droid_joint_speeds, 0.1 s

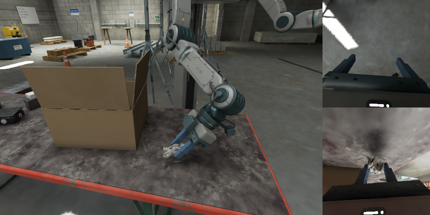R joints 27 20 45 -19 -87 105, 526 -584 51, -32 -54 -78, 90 -42 -9, 38. L joints 44 0 62 0 -106 0, 724 239 259, 0 0 -100, 0 100 0, 110. Torso joints 939. Camera 841 -840 406, -75 47 -46, 54 84 -1

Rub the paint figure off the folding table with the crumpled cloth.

[0.09, 0.00, -0.20, -0.20, 0.54, -0.29, 0.70, 0.00, 0.00, 0.01, 0.00, 0.00, 0.00, 0.00, 0.000]
